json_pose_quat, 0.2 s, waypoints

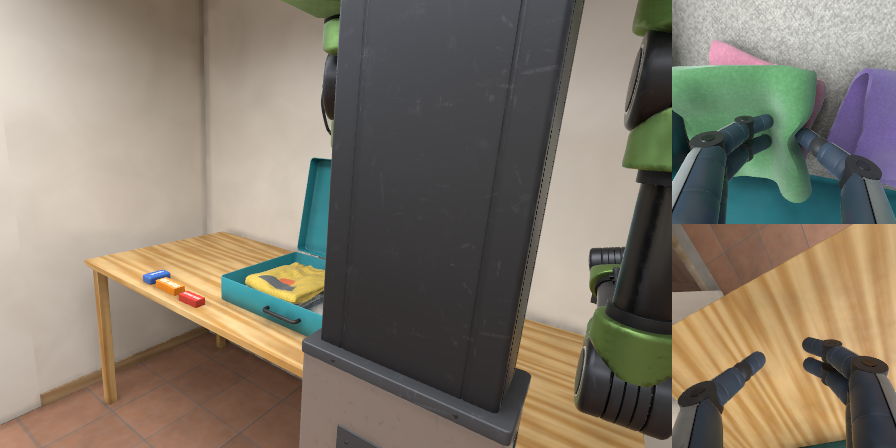R 480 -229 202, 9 -1 -100, -94 34 -8, 38, tips 0 -28 145, 12 27 147, -12 27 147. L 544 408 61, -14 0 -99, 99 0 -14, 23, tips 0 21 145, 12 -19 146, -12 -19 146. Base. Camera -518 -146 636, 81 54 -23, 57 -82 6
{"right": {"position": [0.480, -0.229, 0.202], "rotation": [0.033, -0.573, 0.819, -0.027], "gripper": 0.038, "thumb": [0.000, -0.028, 0.145], "index": [0.012, 0.027, 0.147], "middle": [-0.012, 0.027, 0.147]}, "left": {"position": [0.544, 0.408, 0.061], "rotation": [0.050, -0.706, -0.705, 0.050], "gripper": 0.023, "thumb": [0.000, 0.021, 0.145], "index": [0.012, -0.019, 0.146], "middle": [-0.012, -0.019, 0.146]}, "base": [0.000, 0.000, 0.000]}

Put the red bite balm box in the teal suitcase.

{"right": {"middle": [-0.012, 0.026, 0.147]}, "left": {"position": [0.548, 0.408, 0.060], "gripper": 0.034, "thumb": [0.000, 0.027, 0.145], "index": [0.012, -0.025, 0.146], "middle": [-0.012, -0.025, 0.146]}}
